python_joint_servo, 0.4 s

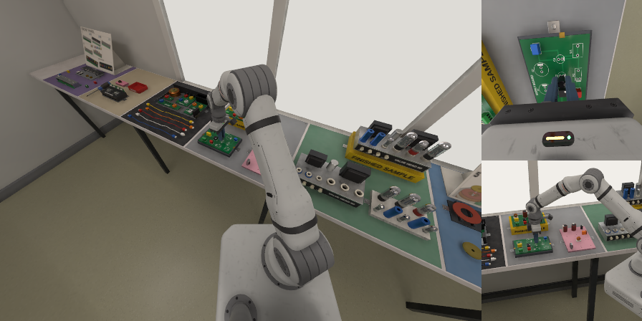R joints -24 45 84 0 51 143, 629 255 60, 0 0 -100, -88 48 0, 14. Torso joints 521. Base. Head 0 53. Camera -2 151 682, 60 0 -80, 0 -100 0
arm.servo_j([-0.422, 0.787, 1.458, -0.006, 0.898, 2.495])
arm.gripper.move(0.014)
torso.move(0.521)
base.move(0.000, 0.000, 0.000)
head.move(0.000, 0.924)

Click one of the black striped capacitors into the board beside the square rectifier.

arm.servo_j([-0.422, 0.792, 1.460, -0.002, 0.887, 2.497])
arm.gripper.move(0.000)
